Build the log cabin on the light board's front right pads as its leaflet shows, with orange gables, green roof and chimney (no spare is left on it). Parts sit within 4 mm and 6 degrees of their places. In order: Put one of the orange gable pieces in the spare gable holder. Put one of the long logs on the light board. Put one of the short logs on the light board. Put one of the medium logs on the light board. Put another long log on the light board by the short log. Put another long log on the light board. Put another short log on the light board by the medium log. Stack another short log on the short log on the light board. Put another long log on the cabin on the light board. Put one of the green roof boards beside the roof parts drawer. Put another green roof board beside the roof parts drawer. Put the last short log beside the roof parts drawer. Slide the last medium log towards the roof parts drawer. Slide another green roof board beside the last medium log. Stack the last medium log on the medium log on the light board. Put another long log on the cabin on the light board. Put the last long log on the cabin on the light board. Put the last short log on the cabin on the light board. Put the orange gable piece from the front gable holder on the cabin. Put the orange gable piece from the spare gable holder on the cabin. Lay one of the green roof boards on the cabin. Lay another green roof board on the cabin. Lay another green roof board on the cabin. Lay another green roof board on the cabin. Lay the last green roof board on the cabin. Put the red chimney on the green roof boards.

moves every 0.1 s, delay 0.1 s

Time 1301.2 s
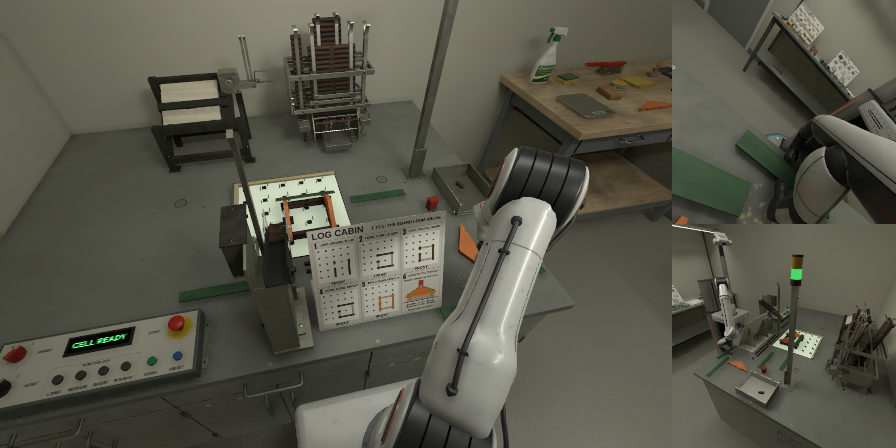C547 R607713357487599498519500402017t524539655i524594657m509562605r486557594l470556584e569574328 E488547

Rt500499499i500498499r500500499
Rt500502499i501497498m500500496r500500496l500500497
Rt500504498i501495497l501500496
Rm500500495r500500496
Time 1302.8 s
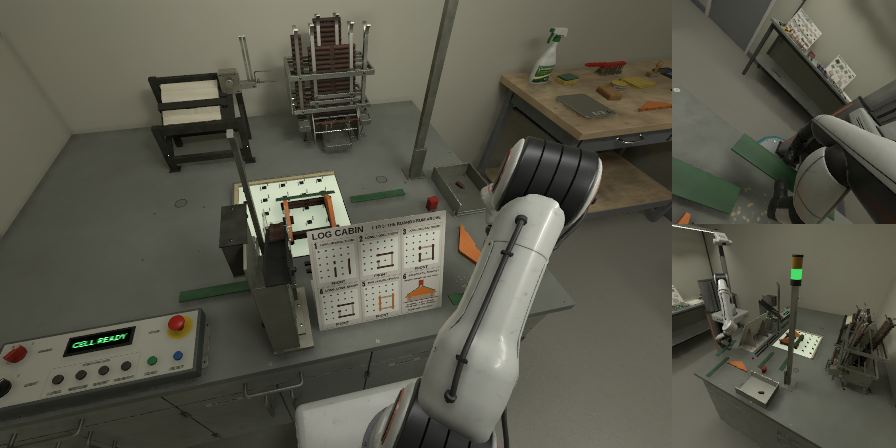C547 R609699361486599497520499402015t524540655i525590657m509563589r486559580l469559572e567568325 E488547

R515494543496500503500i501495497r500502499
R503499549499502503500
R486504553503504502500
R469507552507505501500
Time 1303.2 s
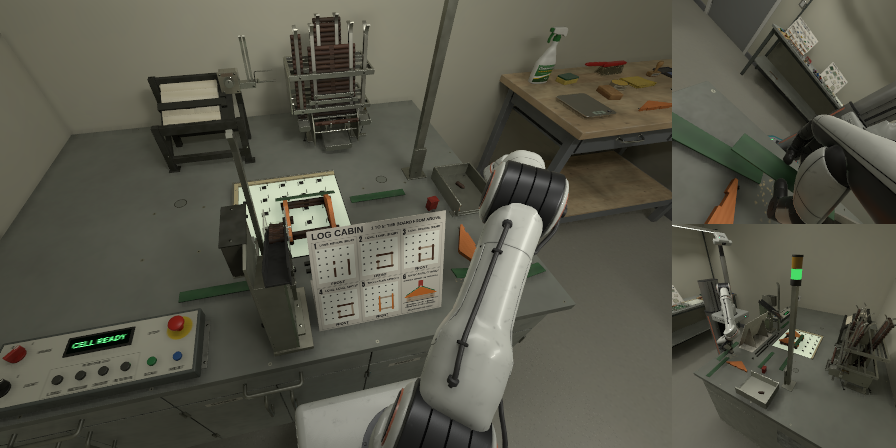C547 R612696379481598492518496402015t525540655i525589656m509564589r486561579l469560572e570584334 E488547

R457507548509506500500
R451505543509506500500t500504498i500497500m500500502r499499501l501499501
R447503539509505501500m500500504r500499503l501499502
R443500534508503501500m500499505r500498503l501498503
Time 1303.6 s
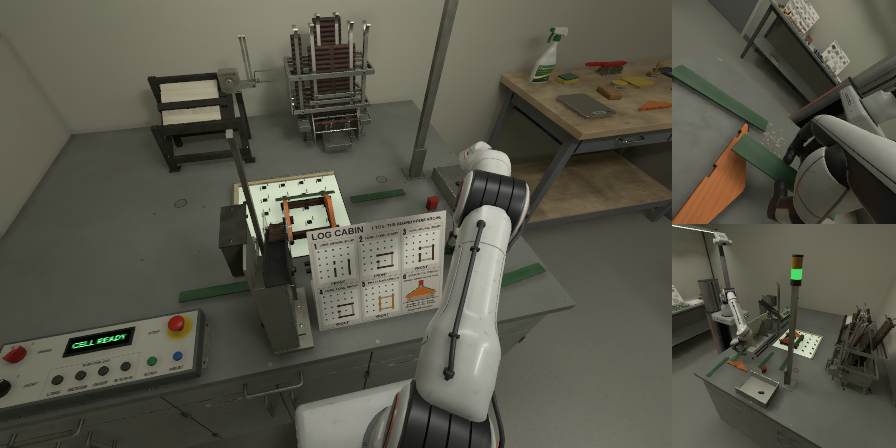C547 R594699400481598504510506401015t524540655i525590657m509564590r486561580l469559573e564593341 E488547

R440496529507501500500
R437493524506499500500m500499502r500499502l501499502
R436491519505497500500
R435490515506497500500
